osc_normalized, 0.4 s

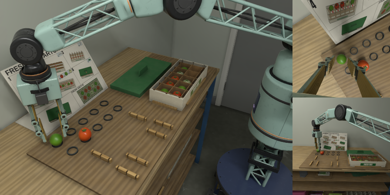R 773 779 76, 0 0 -100, -62 -78 0, 57. Base. Camera 161 1184 695, 39 -72 -58, -88 -48 1

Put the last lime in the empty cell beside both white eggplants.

[0.000, 0.000, -0.028, 0.000, 0.000, 0.000, 0.35, 0.000, 0.000, 0.000]
